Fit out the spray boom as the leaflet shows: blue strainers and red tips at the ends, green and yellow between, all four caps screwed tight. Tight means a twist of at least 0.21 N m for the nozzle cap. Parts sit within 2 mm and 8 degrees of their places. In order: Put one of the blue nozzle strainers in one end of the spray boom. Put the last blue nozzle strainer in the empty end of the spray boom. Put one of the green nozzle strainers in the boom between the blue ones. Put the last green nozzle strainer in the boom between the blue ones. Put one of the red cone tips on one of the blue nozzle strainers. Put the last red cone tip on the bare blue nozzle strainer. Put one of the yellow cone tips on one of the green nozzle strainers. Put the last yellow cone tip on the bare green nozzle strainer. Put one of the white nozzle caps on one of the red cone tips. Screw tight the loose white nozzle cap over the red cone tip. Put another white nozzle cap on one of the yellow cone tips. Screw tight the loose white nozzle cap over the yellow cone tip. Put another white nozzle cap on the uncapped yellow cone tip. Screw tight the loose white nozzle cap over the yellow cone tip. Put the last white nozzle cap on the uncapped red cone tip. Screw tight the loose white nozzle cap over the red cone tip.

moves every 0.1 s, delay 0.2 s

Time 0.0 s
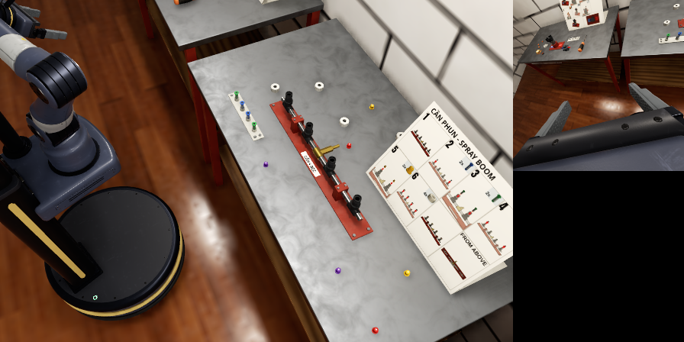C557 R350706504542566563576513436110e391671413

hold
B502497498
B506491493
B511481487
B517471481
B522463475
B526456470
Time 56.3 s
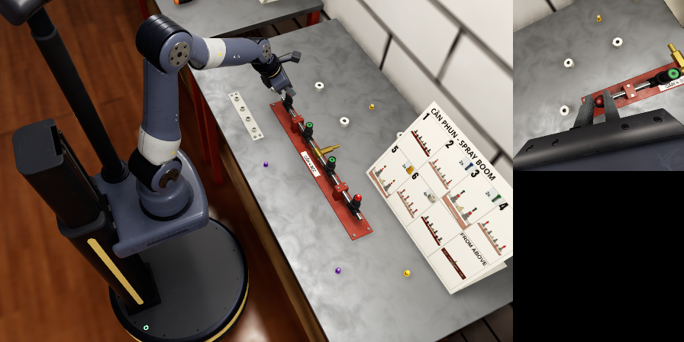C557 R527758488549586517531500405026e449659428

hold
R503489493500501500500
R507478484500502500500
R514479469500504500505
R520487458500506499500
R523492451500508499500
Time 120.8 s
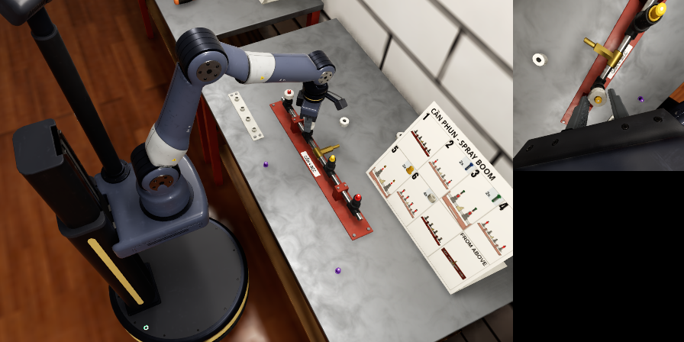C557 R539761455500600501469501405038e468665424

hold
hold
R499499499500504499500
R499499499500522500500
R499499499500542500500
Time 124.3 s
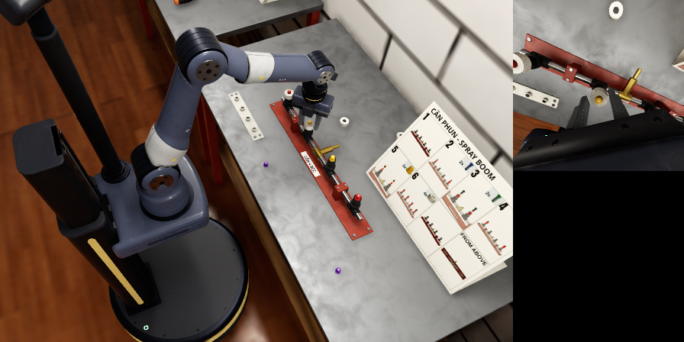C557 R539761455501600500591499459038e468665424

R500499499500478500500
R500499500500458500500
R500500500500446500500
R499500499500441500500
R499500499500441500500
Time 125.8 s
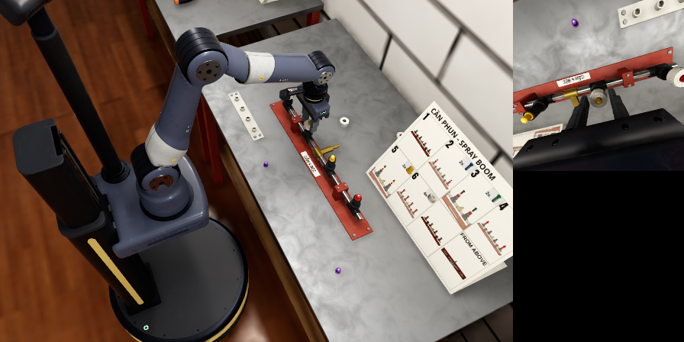C557 R539761455500600500430500572038e468665424

R499499500500440500500
R500500500500440500500
R500500499500441500500
R499499499500441499500
R499499499500441499500
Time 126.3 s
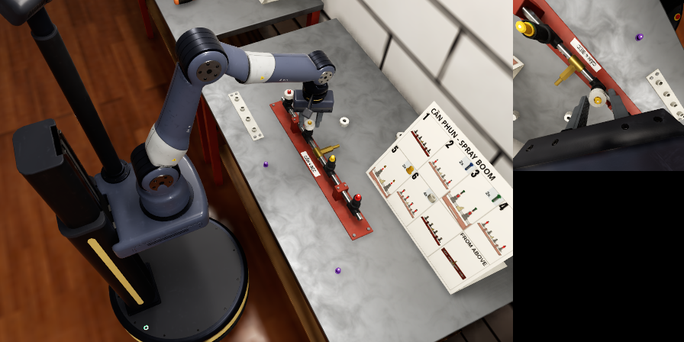C557 R539761455500600500402500479038e468665424

R499499499500443500500
R500500499500449500500
R500500500500469500500
R499499500500489500500
hold
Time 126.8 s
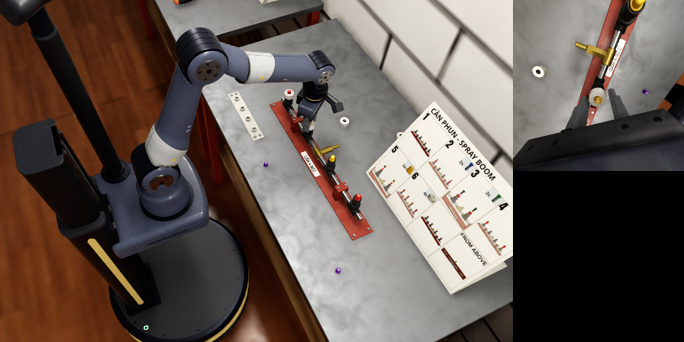C557 R539761455500600500465500406038e468665424

hold
R500500499500500500479
hold
hold
hold
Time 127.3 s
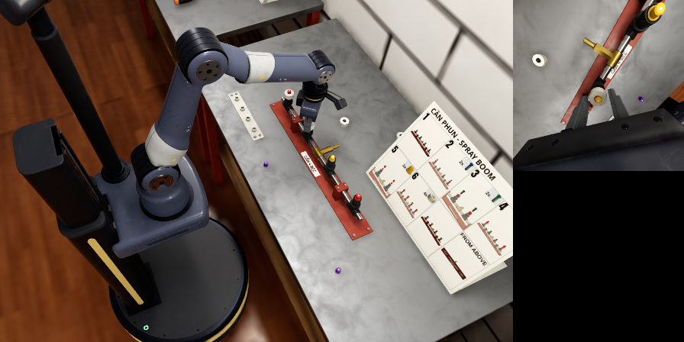C557 R539761455500600500469500405032e468665424

R499499499500504500500
R499499499500522500500
R499499499500542500500
R499499499500554500500
R499499498500558500500
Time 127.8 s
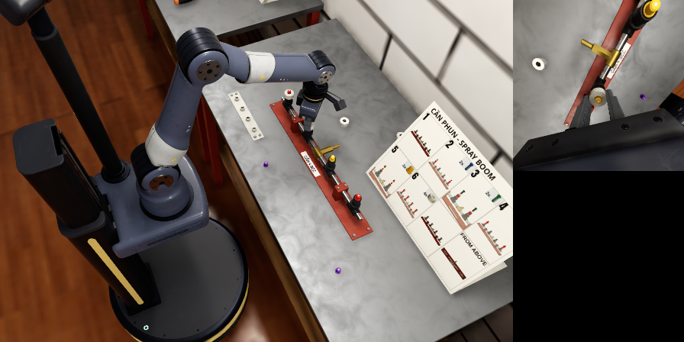C557 R539761455500600500440500420029e468665424

R499499498500560500500
R499499498500561500500
R498499498500559500500
R498499498500560500500
R498499498500561500500
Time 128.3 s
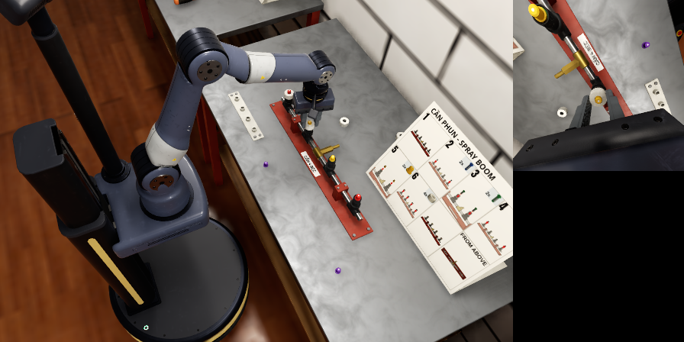C557 R539761455500600500400500506029e468665424

R498499498500561500500
R497499498500560501500
R497499498500560501500
R497499498500559501500
R497499499500560501500
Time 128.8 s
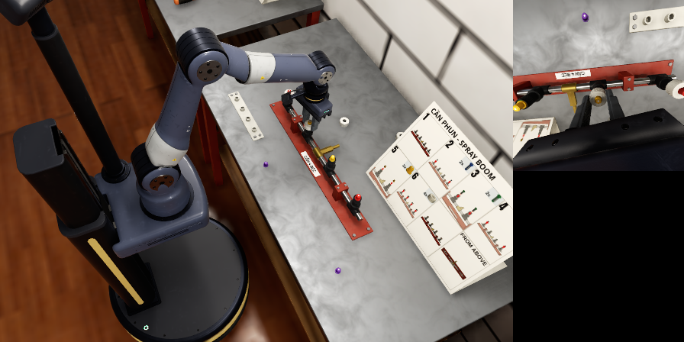C557 R540761455501600500462500592029e468665424

R497499499500561501500
R497499499501560501500
R497499499501560501500
R497499500501561501500
R497499500500561500500
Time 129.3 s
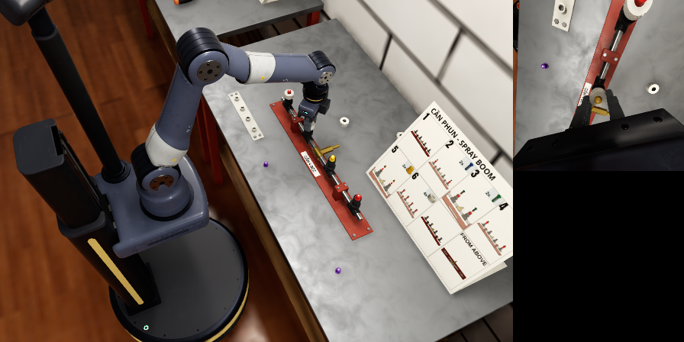C557 R539761455501600500566500575029e468665424

R498499500500560500500
R498499500501557500500
R498499500501550500500
R498499500500531500500
hold
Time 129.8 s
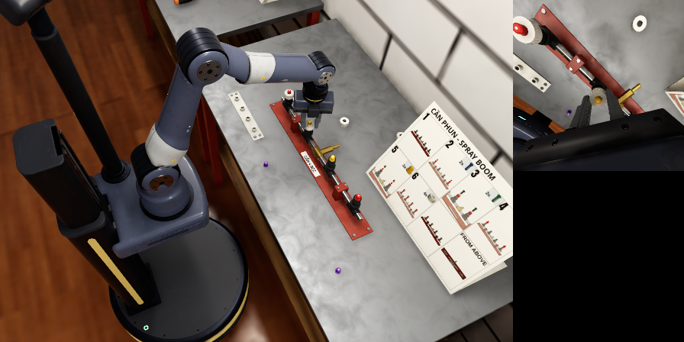C557 R539761455501600500597499476029e468665424

hold
hold
R499499500500500500515
R499499500500500500509
R499499500
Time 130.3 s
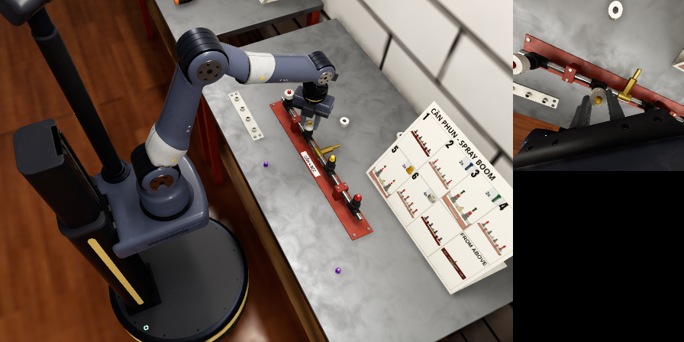C557 R539761455500600500591500458031e468665424

hold
R499499499500488500500
R500499499500467500500
R500500499500451500500
R500500500501443500500
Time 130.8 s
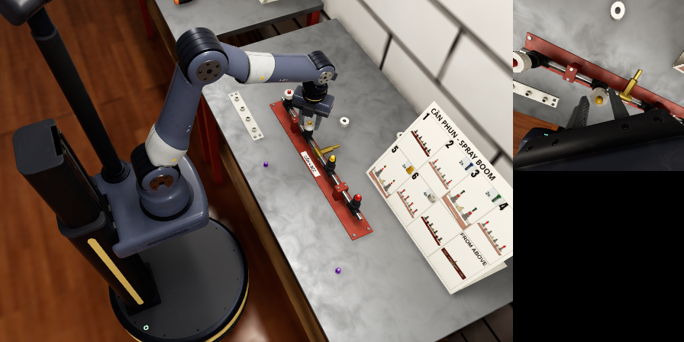C557 R539761455500600500596500471038e468665424

R499499500501441500500
R499499499500441500500
R499499499500440500500
R500500499500440500500
R500500499500440500500
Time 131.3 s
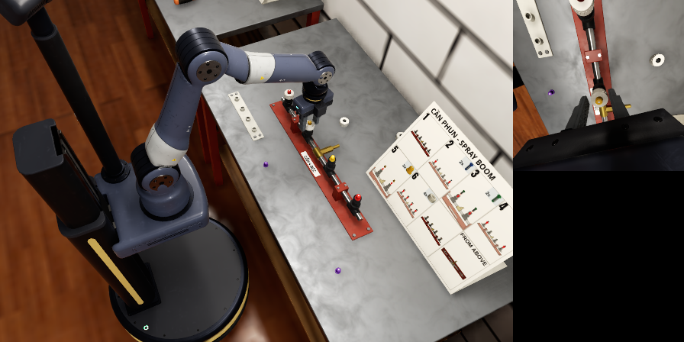C557 R539761455500600500572500570038e468665424

R500499500500441500500
R499499500500440500500
R499500499500440500500
R499500499500441500500
R500499499501440500500
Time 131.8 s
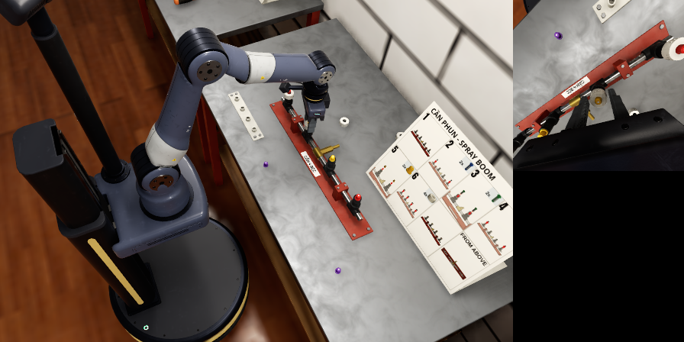C557 R539761455500600500468500595038e468665424

R500499499501441500500
R500499499500439499500
R499499500500440499500
R499499500500439500500
R499500499500440500500
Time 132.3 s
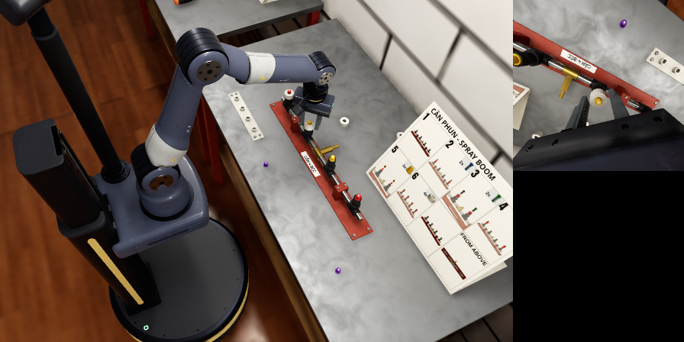C557 R539761455501600500401500513038e468665424

R500500499500440500500
R500499499500441500500
R500499499500445499500
R499500499500459499500
R499500500500480500500
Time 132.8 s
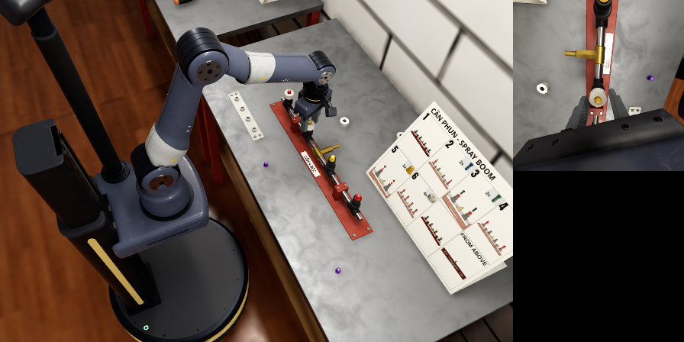C557 R539761455500600500444500417038e468665424

hold
hold
R499499499
hold
hold
R499499499
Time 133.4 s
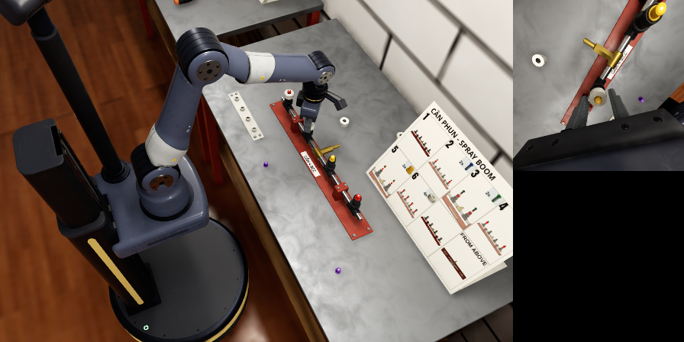C557 R539761455500600500469500405038e468665424

hold
hold
hold
R500499499500500500479
hold
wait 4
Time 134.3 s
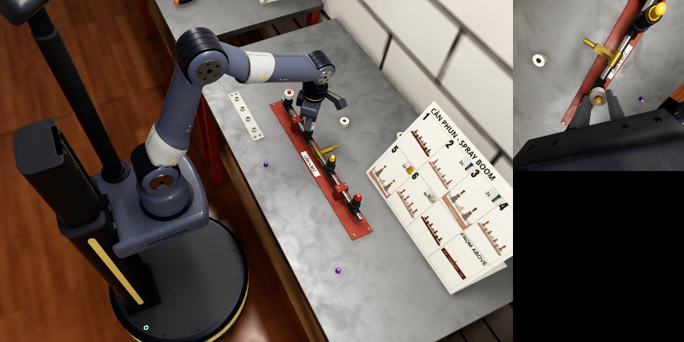C557 R539761455500600500469500405029e468665424

R499500498500512500500
R499500498500534500500
R499500498500552500500
R499500498500558500500
R499500498500561500500
R498500497500561500500
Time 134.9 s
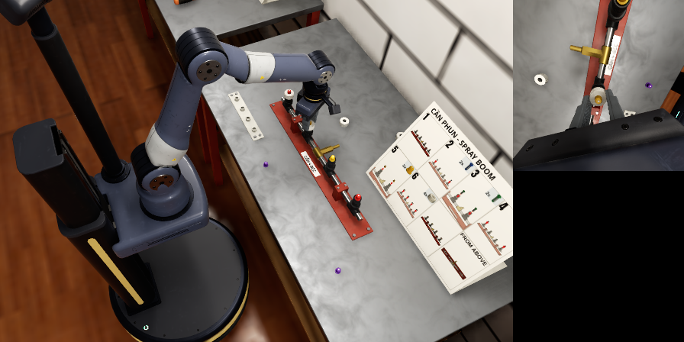C557 R539761455500600500424501435029e468665424

R498500497500561500500
R498500497500561501500
R497500497500561501500
R497500497500560501500
R497500497500560501500
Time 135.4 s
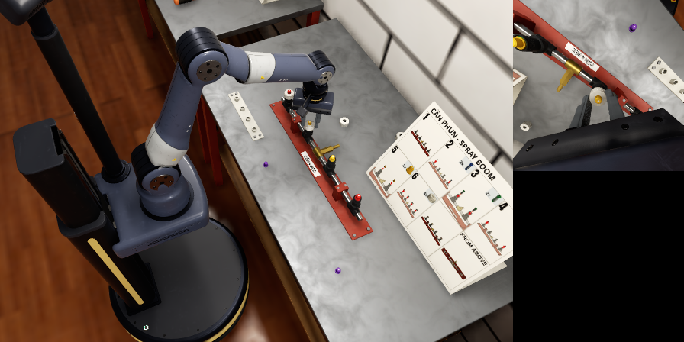C557 R539761455501600501414501551029e468665424

R497500497500561502500
R496500498500561502500
R496500498500561502500
R496500498500560501500
R496500498500560501500
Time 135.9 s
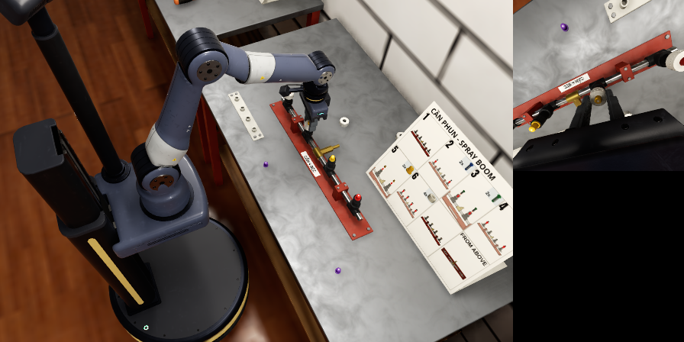C557 R540761455501600500497500600029e468665424

R496500499501560501500
R496500499501561501500
R497500499501560501500
R497500499500558501500
R497500500500552501500
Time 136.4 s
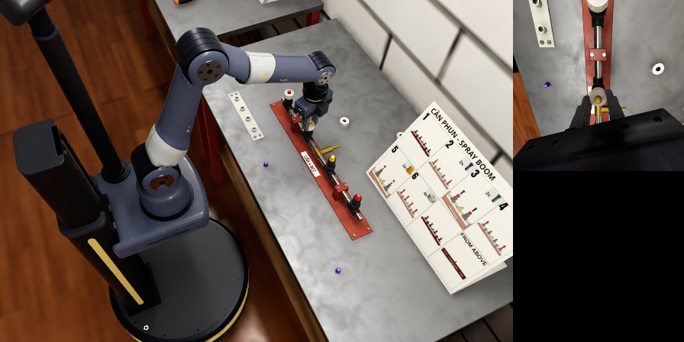C557 R539761455501600500588499547029e468665424

R497499500500541501500
R497499500500533501500
R498500500500527501500
R498500499500519500500
R498500499500510500500
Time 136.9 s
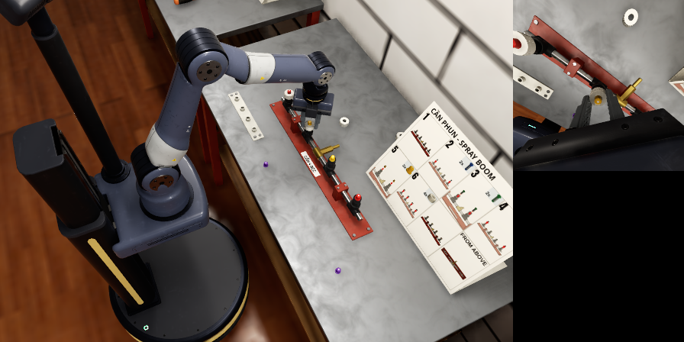C557 R539761455501600500596499471030e468665424

hold
hold
R498500500500513501500
R498500500500523501500
R498500500500518500500
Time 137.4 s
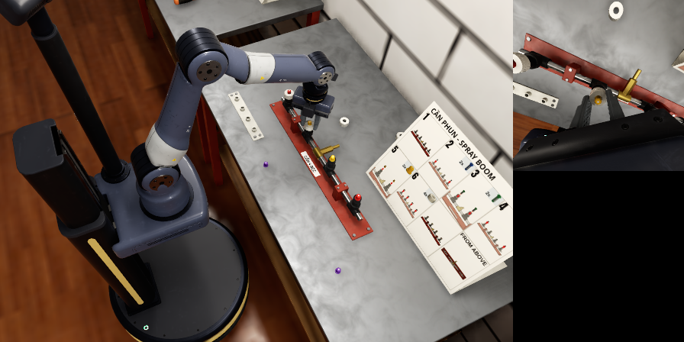C557 R539761455501600500590499457029e468665424

R498500499500507500500
hold
hold
R498500499500501500517
hold
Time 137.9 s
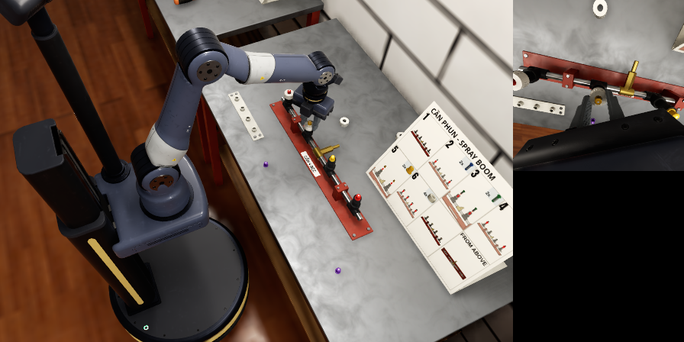C557 R539761455501600500580499440029e468665424

R499499500
hold
hold
hold
R504485503500493500500
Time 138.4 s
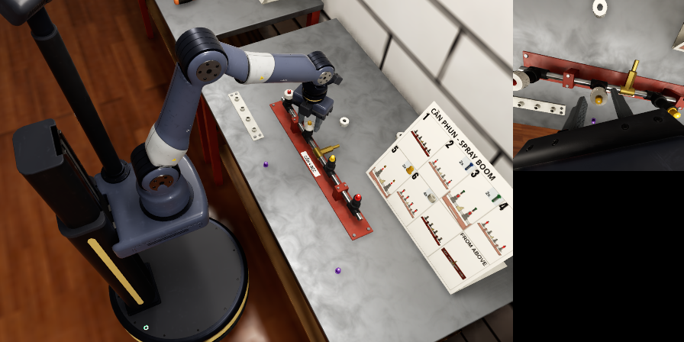C557 R539761455501600500580499440046e468665424

R509472507500483500500
R517472514500468500500
R524480520500456500500
R527488522500451501500
R526494521500450500500
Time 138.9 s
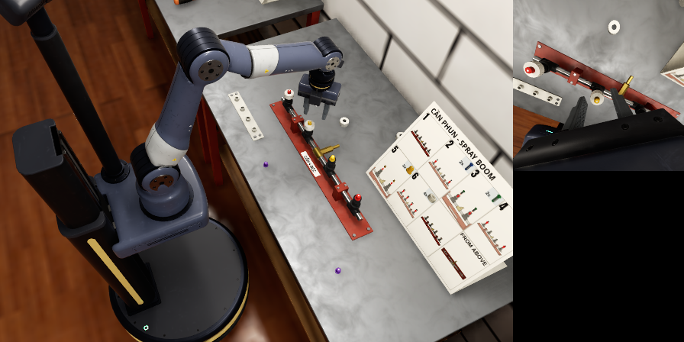C557 R546751461501600500598499480046e471667427

R525503519501449500500
R522511517501450500500
R521518514500450500500
R519522512500450499500
R518525510501450499500
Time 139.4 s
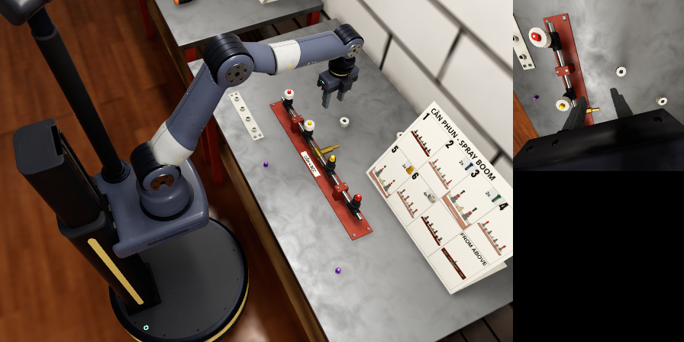C557 R559754471500600500574500567046e484678434

R517527509501449500500
R516531509500450500500
R516534509500453499500
R514532507500464499500
R512527505501477500500
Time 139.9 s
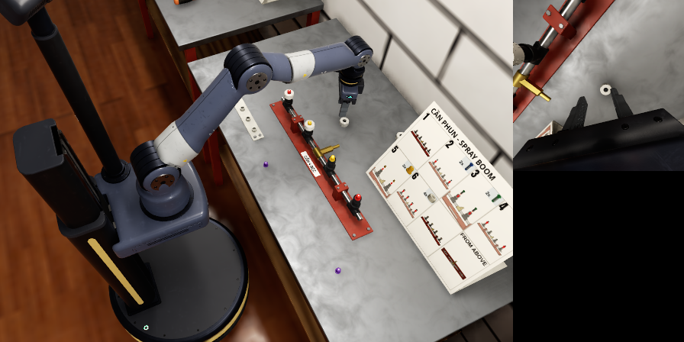C557 R569770477500600500490500600046e495691440

R507515503501488500500
R502505500
R499499499
hold
R499500499
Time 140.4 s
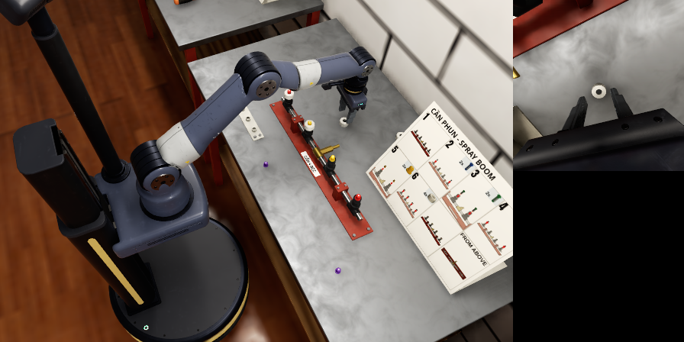C557 R572778478500600501469499595046e498696441

R500507500
R500514500
R500517500
R499515499
R500511499
R500508499
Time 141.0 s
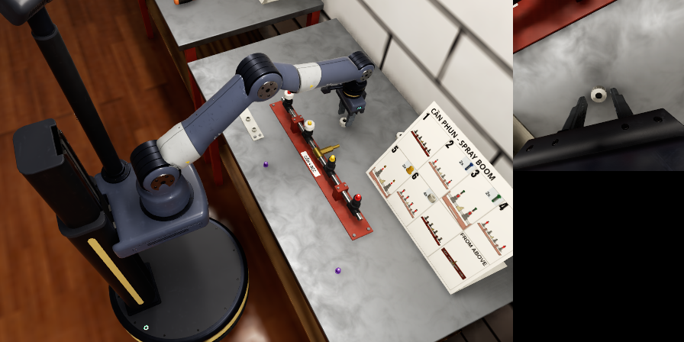C557 R572784479500600501469500595046e500699442

R499504499
hold
hold
R500499500
hold
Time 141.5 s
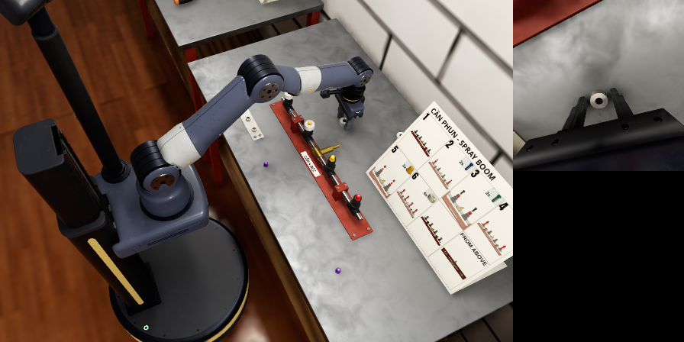C557 R572787478500600501469499595046e500700442

hold
R499499499500500500471
hold
hold
hold
